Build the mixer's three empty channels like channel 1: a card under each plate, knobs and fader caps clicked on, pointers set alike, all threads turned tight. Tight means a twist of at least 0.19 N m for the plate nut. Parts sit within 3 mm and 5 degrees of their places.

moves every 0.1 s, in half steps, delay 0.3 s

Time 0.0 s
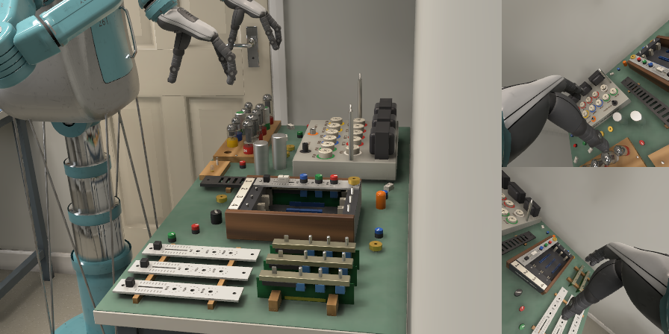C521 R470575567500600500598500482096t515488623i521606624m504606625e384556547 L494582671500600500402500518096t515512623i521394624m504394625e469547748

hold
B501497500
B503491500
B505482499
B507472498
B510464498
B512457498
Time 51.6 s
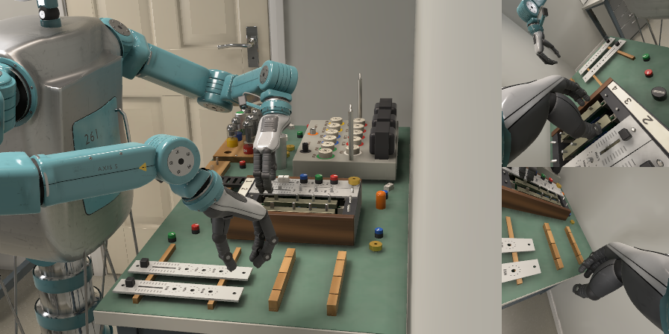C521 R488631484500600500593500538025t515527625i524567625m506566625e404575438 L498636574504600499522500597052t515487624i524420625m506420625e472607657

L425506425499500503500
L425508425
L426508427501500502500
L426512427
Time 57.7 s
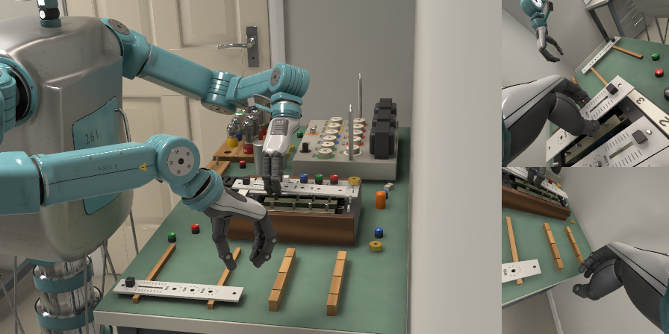C521 R488631484500600500593500538025t515527625i524567625m506566625e404575438 L505636573500600499522501598037t516480625i524428626m506428625e474606652

L500506500
hold
hold
L500502500498500496500
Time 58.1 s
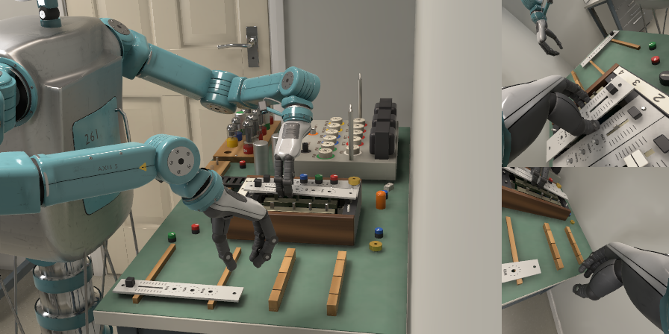C521 R488631484500600500593500538025t515527625i524567625m506566625e404575438 L510640577500600500522500598037t516480625i524428626m506428625e474606653

L498504501497502493500
L498506501
L499504498
L499506498
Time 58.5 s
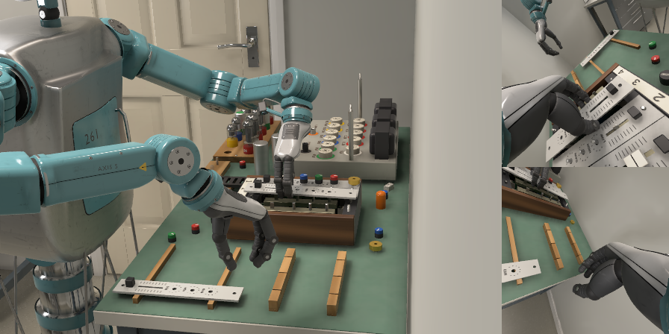C521 R488631484500600500593500538025t515527625i524567625m506566625e404575438 L510641577501600499522500598037t516480625i524428626m506428625e473606654

L500508500
L500508500
L500506500
hold
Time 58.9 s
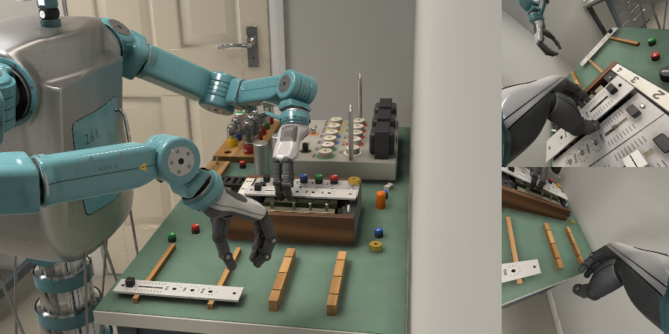C521 R488631484500600500593500538025t515527625i524567625m506566625e404575438 L510642577503600498523501597037t516480625i524428626m506428625e473607654

L500502500
hold
hold
Lt500488498i499506499m500506499
Lt500501500i500501500m500501500
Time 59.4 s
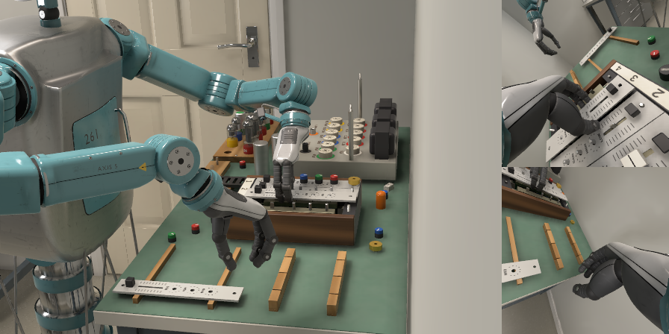C521 R488630484500600500593500538025t515527625i524567625m506566625e404575438 L510643577503600499523501597037t516480625i524428626m506428625e472608654

Li500499500m500499500
Lt500502500i500498500m500499499
Lt500502500i500498500m500498500
Lt500503500i500498500m500498500
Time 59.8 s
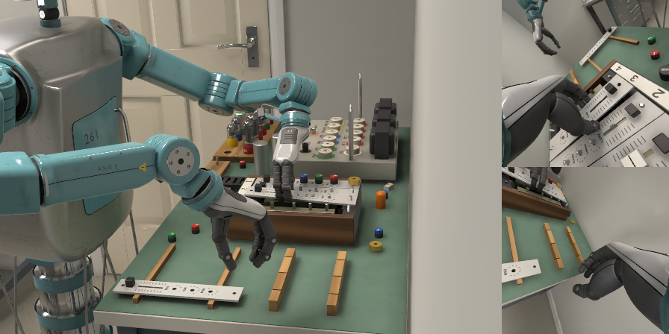C521 R488631484500600500593500538025t515527625i524567625m506566625e404575438 L510643577503600499523501597039t516481625i524427626m506427626e473608654

Li500498500m500497500
Lt500504500m500498500
hold
Lt500503500
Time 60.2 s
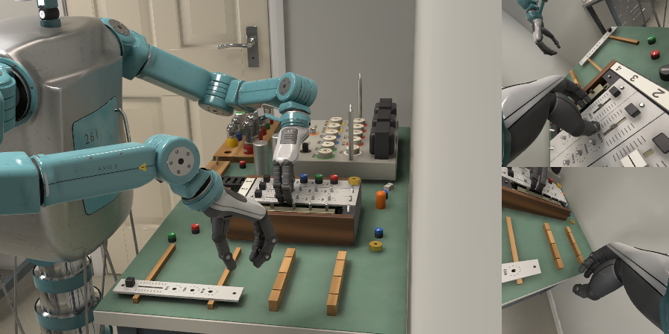C521 R488631484500600500593500538025t515527625i524567625m506566625e404575438 L510643577503600499523501597043t516482624i524424626m506425626e472608654

L500502500t500503500
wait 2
L497482497t500506500i500496500m500496500
L489466489
L471466467t500502500
L450478443t500498500
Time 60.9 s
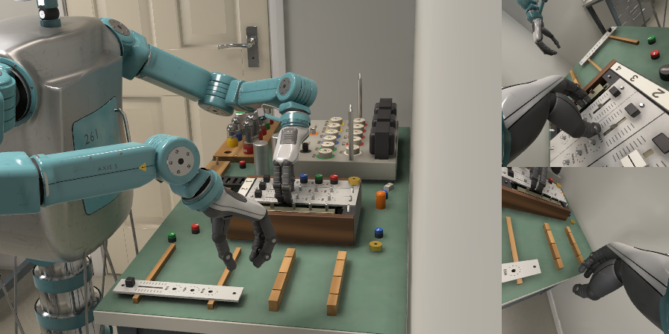C521 R488631484500600500593500538025t515527625i524567625m506566625e404575438 L510643577503600499523501597047t515486624i524423626m506423626e472608654

L435492427501500502500
L428504422
L428512422
L428516422
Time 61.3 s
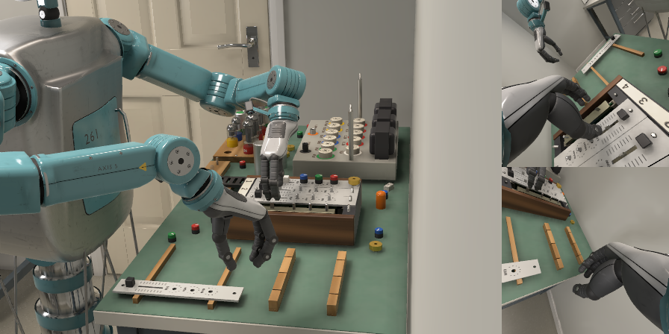C521 R488630484500600500593500538025t515527625i524567625m506566625e404575438 L502637569503600499523501597054t515488624i524420626m506419626e474607652

L428516422501498502500
L426516422
L428516422499500503500
L428516422
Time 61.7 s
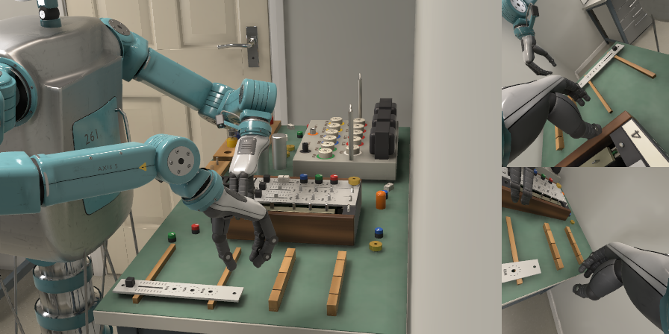C521 R488630484500600500593500538025t515527625i524567625m506566625e404575438 L486640552502600499523500597053t515487624i524420626m506419626e474612642

L428516422
L429516423500500500500
L430518425501500502500
L433518428
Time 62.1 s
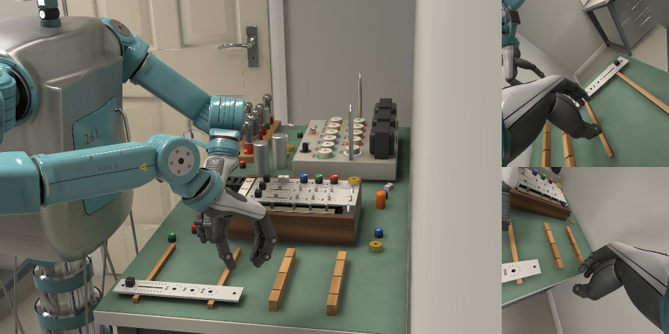C521 R488630484500600500593500538025t515527625i524567625m506566625e404575438 L470643535501600500522500597053t515487624i524420626m506419626e472616628

L441520438
L452522448e487496458
L469524467e503486477
L486524482e510484492
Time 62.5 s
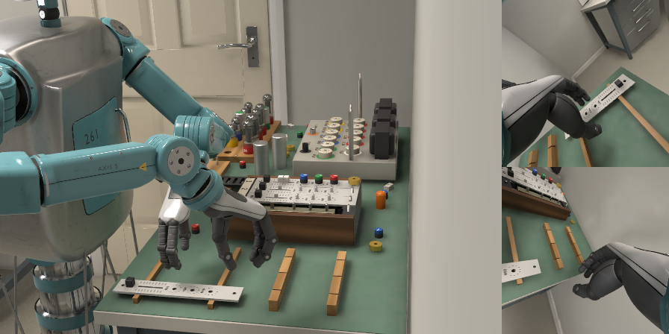C521 R488631484500600500593500538025t515527625i524567625m506566625e404575438 L456647519500600500522500598053t515487624i524420626m506419626e467619612

L496516495e506492500
Le503498501
hold
L500500500
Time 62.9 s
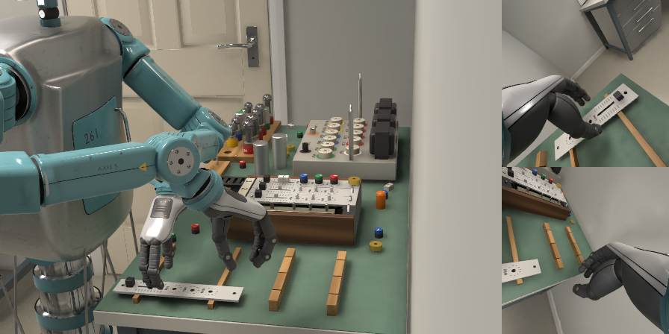C521 R488630484500600500593500538025t515527625i524567625m506566625e404575438 L450652513500600500522500598053t515487624i524420626m506419626e466617606

L500502500
L500510500e503498501
L502518499e506494504
L503524501e506494504
L501524502501498502500e504498505
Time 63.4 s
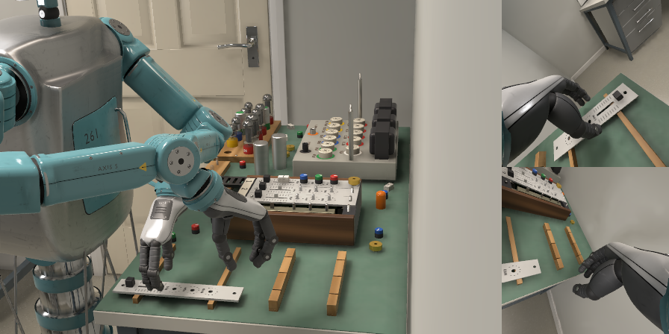C521 R488631484500600500593500538025t515527625i524567625m506566625e404575438 L450652513500600500522500598053t515487624i524420626m506419626e466617606

L500522500e501502502
L500516500500500500500
L499510498
L500504500
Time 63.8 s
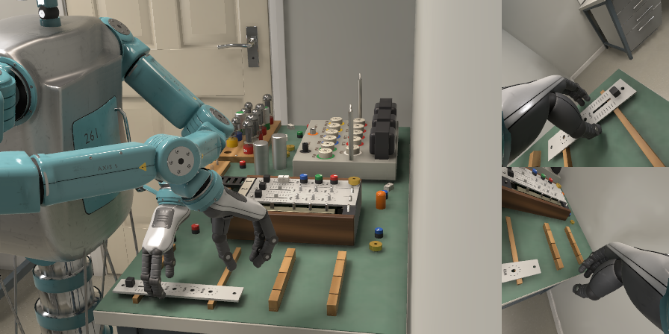C521 R488631484500600500593500538025t515527625i524567625m506566625e404575438 L450657513500600500522500598053t515487624i524420626m506419626e467616607

hold
hold
hold
Lt500497500i500503499m500504499
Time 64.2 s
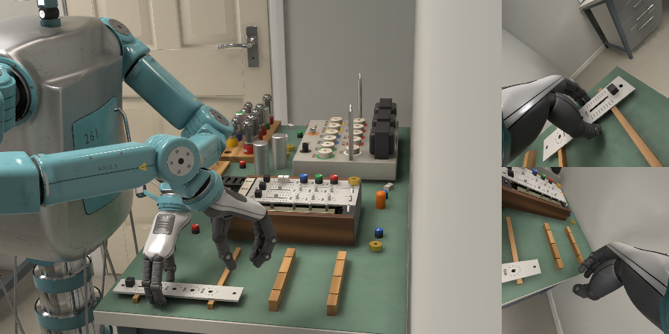C521 R488630484500600500593500538025t515527625i524567625m506566625e404575438 L450659513500600500522500598053t515487624i524420626m506419626e467617607

Lt500495500i500506499m500506499
Lt500495500i500505500
Lt500495500i500504500m500505500
Lt500496500i500504500m500504500
Lt499496500i500505500m500504500
Lt499500500i499500500m501500500
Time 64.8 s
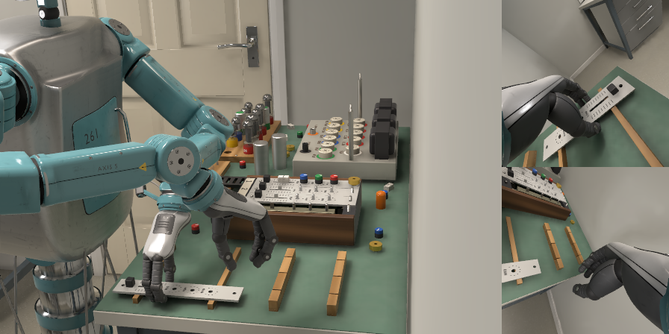C521 R488631484500600500593500538025t515527625i524567625m506566625e404575438 L450659513500600500522500598044t516484624i524424625m506424625e467617607

Lt500491498i499503499m500503499
Lt502481496i499507498m500507498
Lt502476494i499511498m499511497
hold
Lt502477495i499512498m500512497
hold
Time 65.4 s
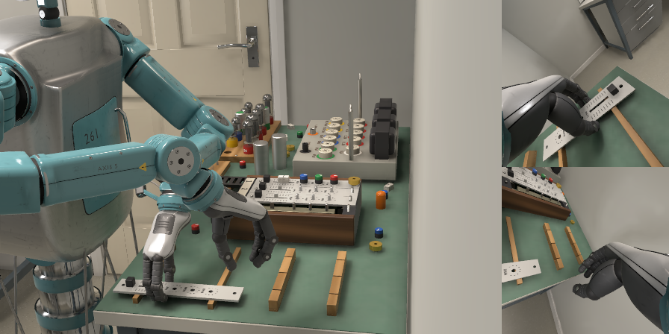C521 R488631484500600500593500538025t515527625i524567625m506566625e404575438 L450659513500600500522500598038t515480624i524427625m506427625e467617607

hold
Lt502477494
L500496500
L500478500
L500454500
L503426501
L509408507e538448497
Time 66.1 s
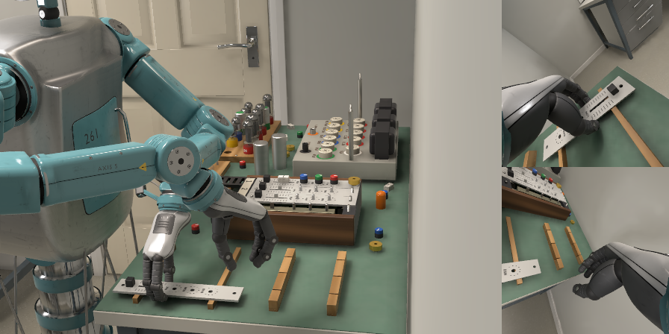C521 R488631484500600500593500538025t515527625i524567625m506566625e404575438 L450659513500600500522500598037t516480624i524428625m507427625e467617607

L525408524e549436514
L544426544e544448538
L565458562
L578488572
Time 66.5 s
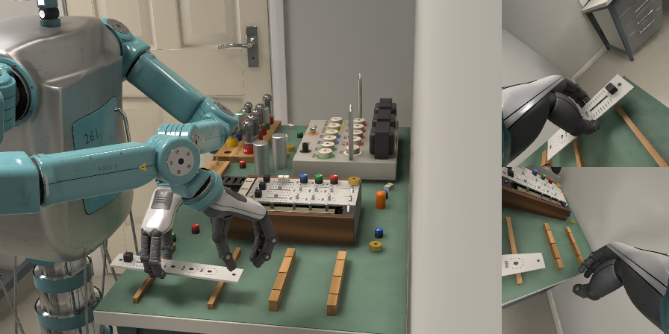C521 R488630484500600500593500538025t515527625i524567625m506566625e404575438 L451645514500600500522500598037t516479624i524427625m507427626e472610606

L582502576e510502580
L583502578e505504578
L583502578e503496575
L582504576
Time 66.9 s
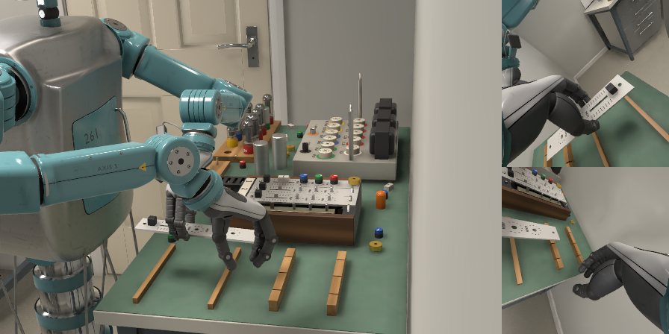C521 R488631484500600500593500538025t515527625i524567625m506566625e404575438 L464635526500600500521500598037t516479624i524427625m507427626e479603618

L582504576
L582502576
L582502576m499512495
L578502573
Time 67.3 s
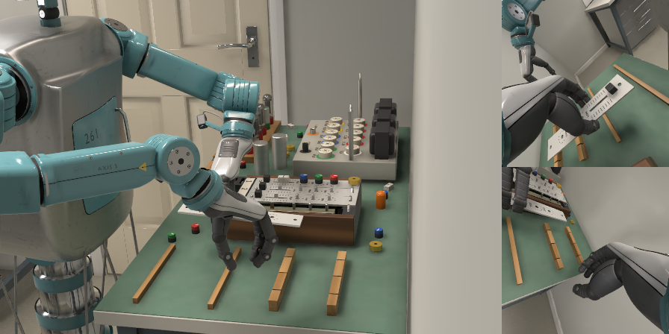C521 R488630484500600500593500538025t515527625i524567625m506566625e404575438 L481635542500600500522500598037t516479624i524427625m507427626e480603634

L568506565
L556510552
L536520535
L518526516
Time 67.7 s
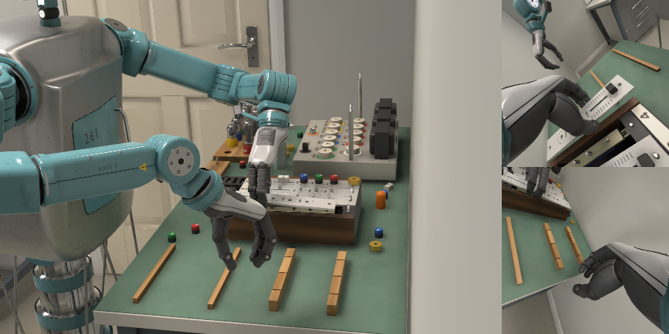C521 R488631484500600500593500538025t515527625i524567625m506566625e404575438 L499636559499600500522500598037t516480624i524427625m507427625e479600646

L507518506
hold
hold
L497504499500502494500
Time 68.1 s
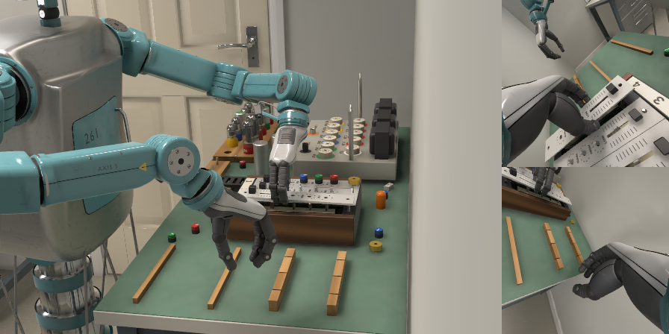C521 R488631484500600500593500538025t515527625i524567625m506566625e404575438 L507640567499600500522500598037t516480624i524427625m506428625e478600649

L497506499498502490500
L497506499
L499504498
L499506498
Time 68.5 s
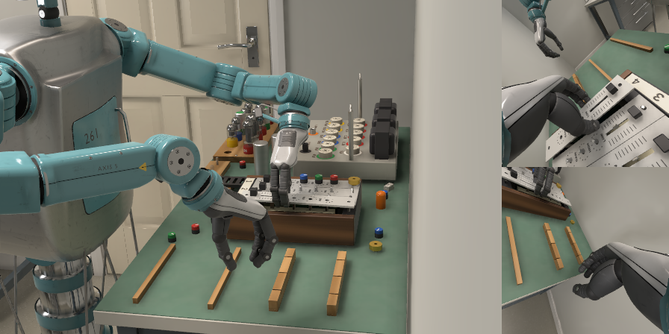C521 R488631484500600500593500538025t515527625i524567625m506566625e404575438 L508641567501600500522500598037t516480624i524427625m506428625e478601649

L500508500
L500506500
L500504500
hold
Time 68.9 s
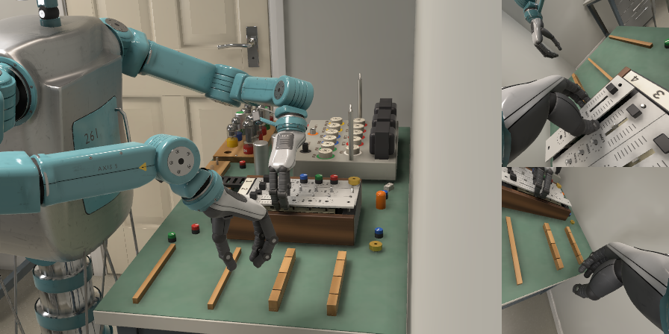C521 R488631484500600500593500538025t515527625i524567625m506566625e404575438 L507642566504600499522500597037t516480624i524427625m506428625e477602650

hold
L500504500t501488498i500506499m500506499
Lt500499500i500500501m500501500
Lt500501500i500499500m500499500
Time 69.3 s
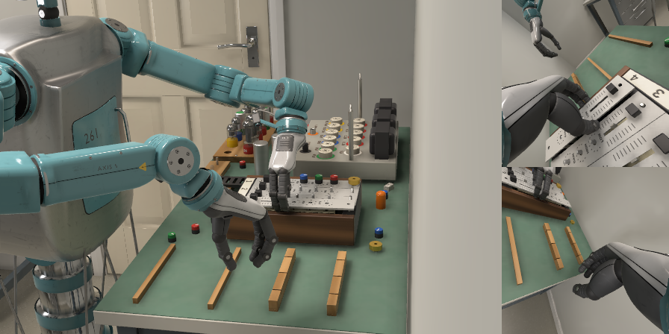C521 R488630484500600500593500538025t515527625i524567625m506566625e404575438 L507643566504600499522500597037t516480624i524428625m506428625e477602650

Lt500501500i500498500m500498500
Lt500501500i500497500m500497500
Li500497500
Li500497500m500499500
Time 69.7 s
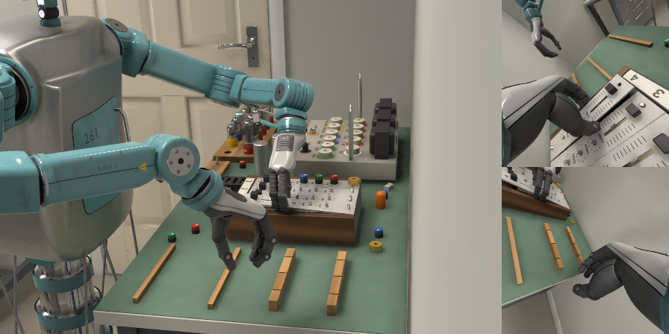C521 R488630484500600500593500538025t515527625i524567625m506566625e404575438 L507643566504600499522500597040t516483625i524428625m507427625e477602650

Li500496500
hold
Li500497500
Lt501501499
hold
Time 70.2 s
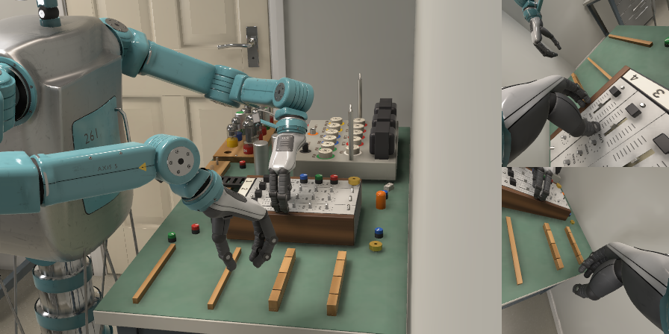C521 R488631484500600500593500538025t515527625i524567625m506566625e404575438 L507643566504600499522500597044t516483624i524424625m507424625e477602650

hold
L500490500
L500476500t500500501i500499501
L500462500t499500501
L500458500t499499501i500501500
L500462500t499499500i500502500
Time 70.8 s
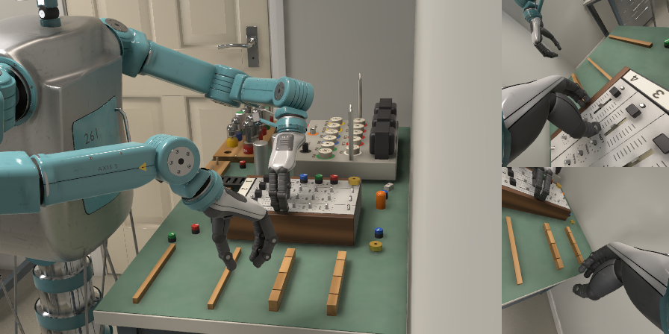C521 R488631484500600500593500538025t515527625i524567625m506566625e404575438 L507642566504600499522500597045t516484624i524422625m507424625e477602650

L500470500
L500484500m500499500
L500494500
hold
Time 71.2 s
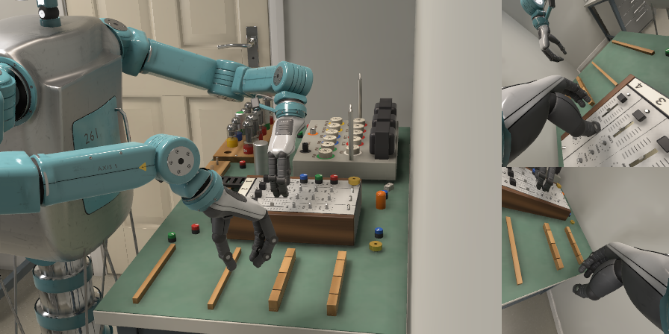C521 R488630484500600500593500538025t515527625i524567625m506566625e404575438 L507634566504600499522500597044t515483624i524423626m507424625e479599650

hold
B500501500
B503508500
B509521500
B515534499
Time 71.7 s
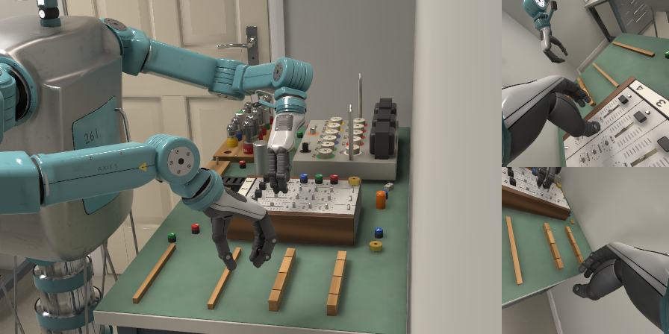C521 R488631484500600500593500538025t515527625i524567625m506566625e404575438 L507632566504600499522500597044t515483624i524424626m507423625e479598650

B519544499
B521550499
B522552499
B520548500
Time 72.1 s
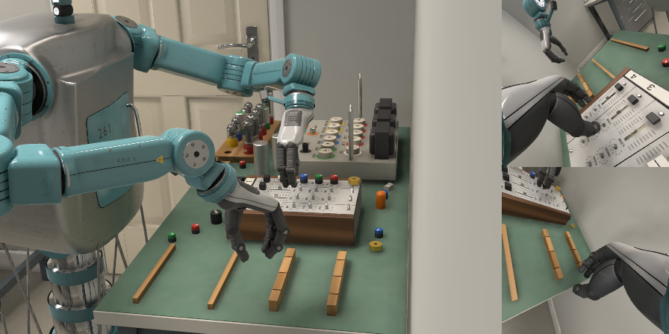C521 R495631493500600500593500538025t515527625i524567625m506566625e409575445 L514632576504600499523500597044t515483624i524424626m507423625e485598657

B516539500
B511526500
B506512499
hold
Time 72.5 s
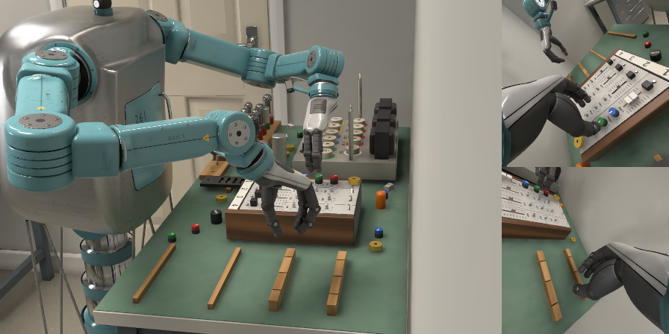C521 R509631513500600500593500538025t515527625i524567625m506566625e423575464 L528632595504600499523500597044t515483624i524424626m507423625e499598676

hold
hold
hold
hold
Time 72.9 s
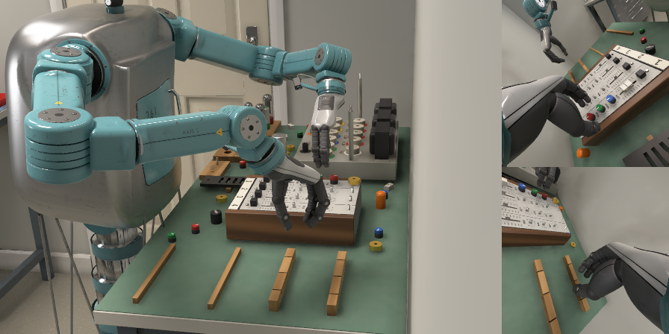C521 R512631516500600500593500538025t515527625i524567625m506566625e428575471 L531632599504600499523500597044t515483624i524424626m507423625e504598683

hold
R513506510500498500500t500499500m500501500 L493494520500492500500
R530514524500494500500t500494500i500506500m500506500 L488486544500484500500
R548522538500490500500 L484480572501474502500
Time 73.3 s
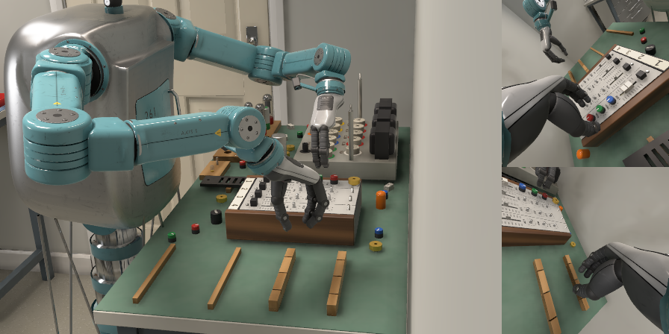C521 R512631516500600500593500538025t515527625i524567625m506566625e427575471 L531632599504600499523500597044t515483624i524424626m507423625e503598682

R560528546500488500500 L481474588499468503500
R568532554500488500500 L483470600499464503500
R572534559500486500500 L487468605501462502500
R575534560499486498500 L499466607501460502500
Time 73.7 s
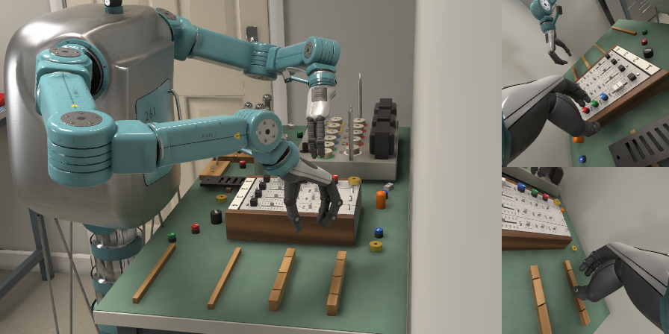C521 R520634522500600500591500542035t515522625i524572625m506572625e435577473 L528629610504600500509500600044t515483624i524424626m507423625e500597692

R574534558499486498500 L511464604499460503500
R571536555499488498500e572518563 L529466601500462504500
R567536552500488500500 L546470596502462504500
R559534543500488500500 L561484589501460502500
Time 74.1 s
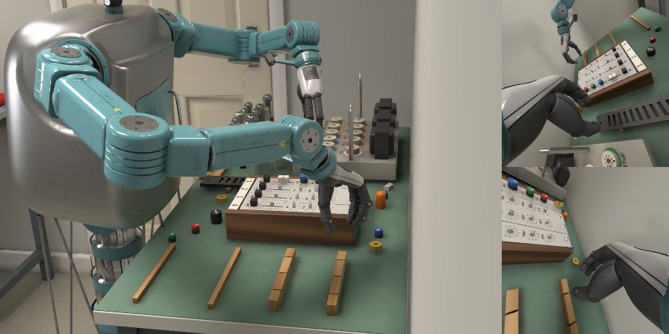C521 R535641534500600500586500551037t515521625i524573625m506572625e452582483 L527622632503600500480500598044t515483624i524424626m507423625e488590713

R545532535499490498500 L565504579498460501500
R528530521 L553536560500464500500
R515526509499498498500 L534558540500470500500
R505518502 L517562519500476500500
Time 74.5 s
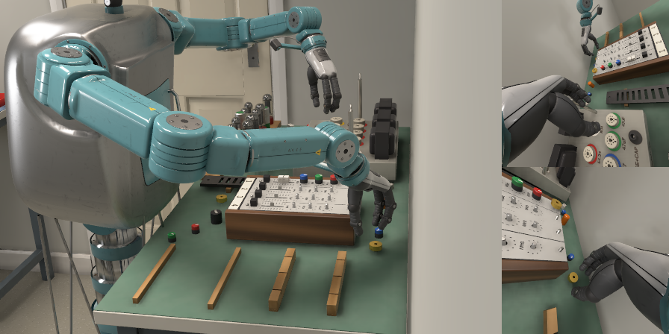C521 R549649544499600500581501559037t515521625i524573625m506572625e466587497 L538617652501600500452500588044t515483624i524424626m507423625e479583723

L508550508500482500500
L501528502500490500500
hold
hold
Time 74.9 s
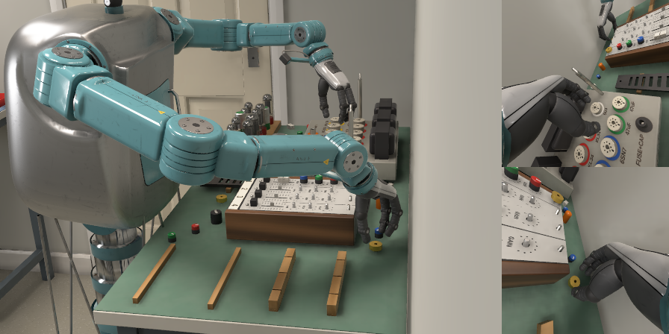C521 R552654546500600500580500560037t515521625i524573625m506572625e470590503 L544628660500600500435500576044t515483624i524424626m507423625e475583725

L500500500
hold
hold
hold
R499500498
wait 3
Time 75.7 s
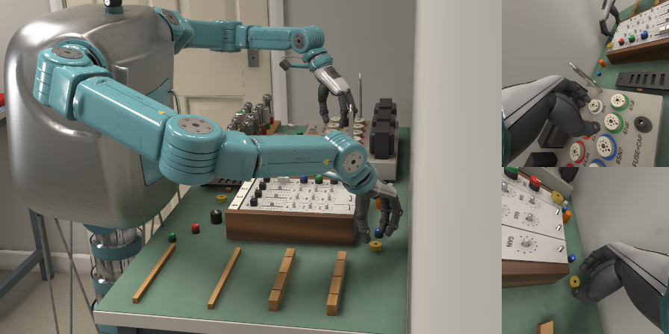C521 R552653546500600500580500560037t515521625i524573625m506572625e469590502 L544630660500600500433500574044t515483624i524424626m507423625e475584725

R501512502502498499500
R500526504
R499532503
R500526500
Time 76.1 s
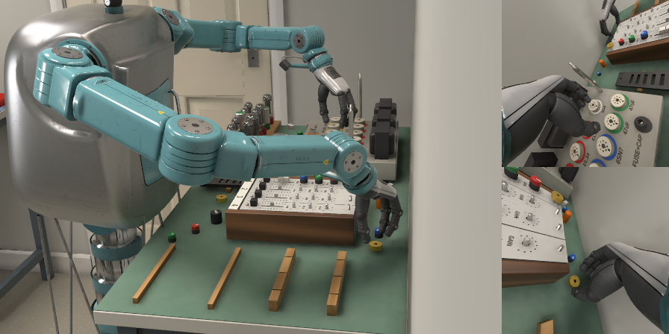C521 R552654546500600500580500560037t515521625i524573625m506572625e469590502 L544630660500600500433500574044t515483624i524424626m507423625e475584725

R500514500
hold
hold
hold
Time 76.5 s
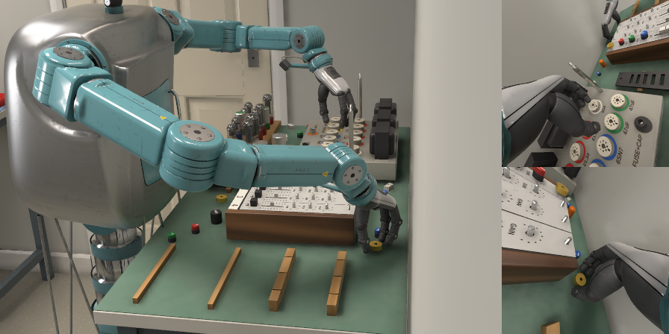C521 R552659547500600500579499561037t515521625i524573625m506572625e469593504 L544630660500600500433500574044t515483624i524424626m507423625e475584725

Rt500507500i500495500m500495500
hold
Rt500507500i500495500m500495500
Rt500506500i500495500m500495500
Rt500505500i500495500m500495500
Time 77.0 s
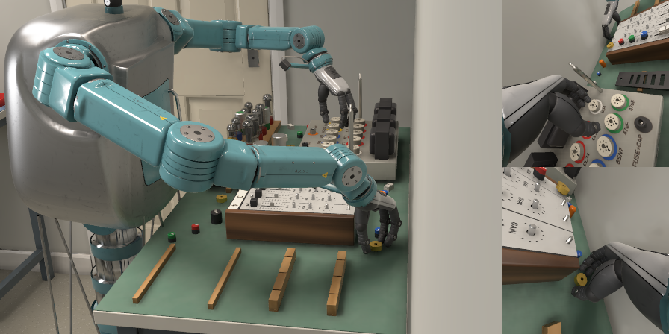C521 R551660547500600500579499561031t515524625i524571625m506570625e469594504 L544630660500600500433500574044t515483624i524424626m507423625e475584725

Rt500505500i500495500m500495500
Rt500501500i500499500m500499500
Rt500508498i500497499m500498499
R500502500t501514495i499495498m500495497
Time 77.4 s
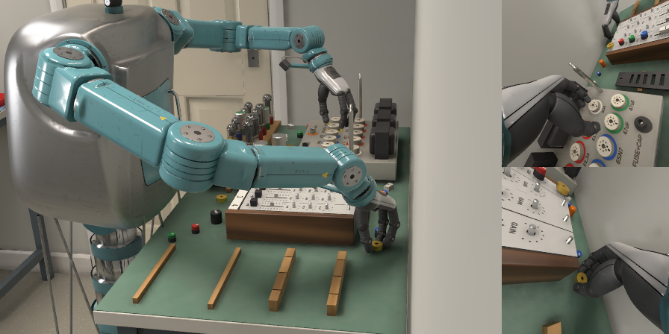C521 R551659547500600500579499561020t515530625i524565626m506564626e469594504 L544630660500600500433500574044t515483624i524424626m507423625e475584725

Rt501517494i499492497m500493496
Rm500492497
Ri499491497
Ri498491498
hold
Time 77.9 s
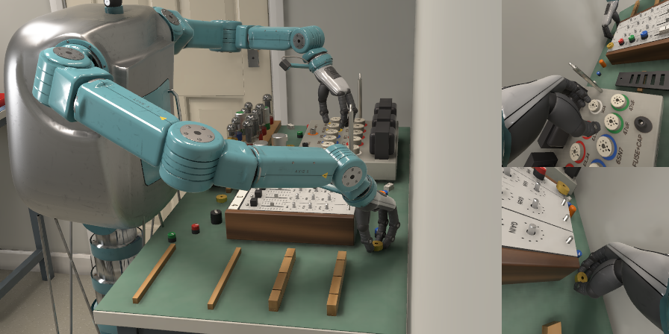C521 R551660547500600500579499561018t515532624i524565625m506564625e469594504 L544630660500600500433500574044t515483624i524424626m507423625e475584725

hold
R500478500
R499452503
R497426514e504458483
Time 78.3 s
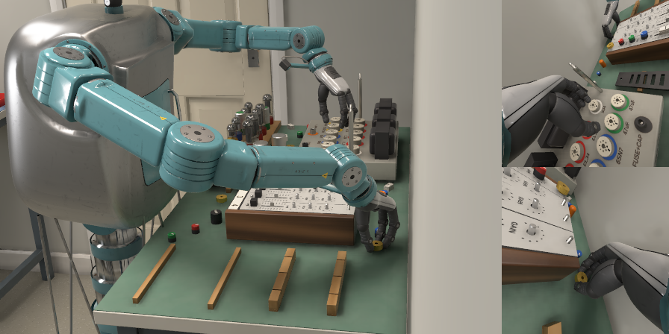C521 R551660547500600500579499561017t515532624i524565625m506564625e469594504 L544630660500600500433500574044t515483624i524424626m507423625e475584725

R494414528501502502500e507450486
R491422547501520502500
R487444562499540503500
R484464570500556500500
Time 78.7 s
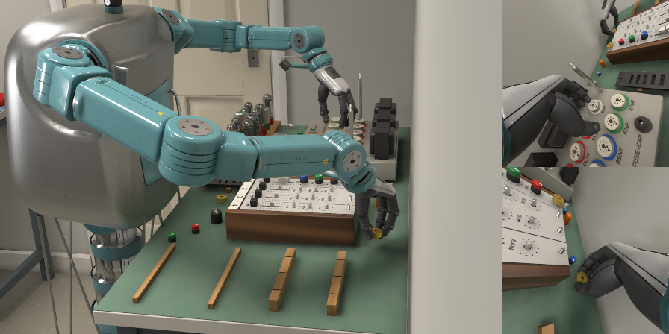C521 R551651548500600500579499561017t515532624i524565626m506564625e469589502 L544630660500600500433500574044t515483624i524424626m507423625e475584725

R484478572500566500500 L500500500
R486486571500570500500
R488488570500570500500
R489494561502562499500
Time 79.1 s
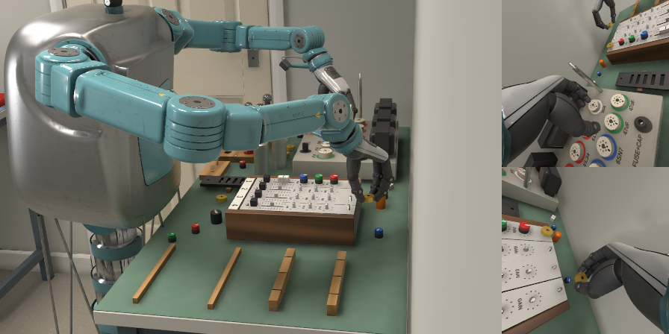C521 R549638560500600500592500539017t515532624i524565626m506564625e472581503 L544630660500600500433500574044t515483624i524424626m507423625e475584725

R489500552499550498500
R492510538500530500500
R494518526
R496514512
